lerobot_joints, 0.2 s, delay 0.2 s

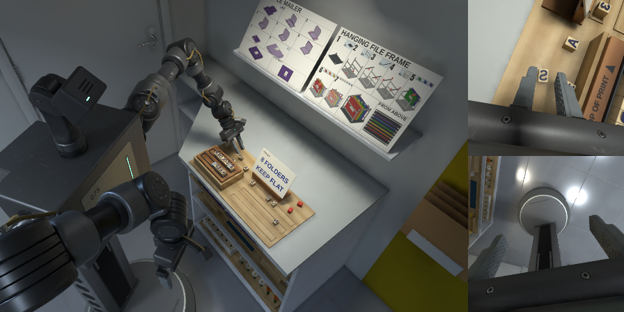R joints 143 16 -115 129 -50 34 -156, 370 -110 434, 0 0 -100, 0 -100 0, 110. L joints 58 98 -120 95 3 14 68, 294 640 76, 51 -20 -83, -37 -93 0, 25. Torso joints 817. Camera 597 -426 1223, -20 65 -73, 94 33 3
{"right_j1.pos": 143.3, "right_j2.pos": 15.6, "right_j3.pos": -115.4, "right_j4.pos": 128.9, "right_j5.pos": -49.9, "right_j6.pos": 34.3, "right_j7.pos": -156.0, "right_grip.pos": 100, "left_j1.pos": 58.1, "left_j2.pos": 97.7, "left_j3.pos": -120.2, "left_j4.pos": 94.6, "left_j5.pos": 2.7, "left_j6.pos": 13.8, "left_j7.pos": 67.7, "left_grip.pos": 23, "t1.pos": 816.7}

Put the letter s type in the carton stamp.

{"right_j1.pos": 143.5, "right_j2.pos": 15.8, "right_j3.pos": -115.3, "right_j4.pos": 129.2, "right_j5.pos": -49.8, "right_j6.pos": 34.2, "right_j7.pos": -155.8, "right_grip.pos": 100, "left_j1.pos": 58.1, "left_j2.pos": 90.9, "left_j3.pos": -100.0, "left_j4.pos": 86.1, "left_j5.pos": -40.2, "left_j6.pos": 18.6, "left_j7.pos": 26.2, "left_grip.pos": 28, "t1.pos": 816.6}
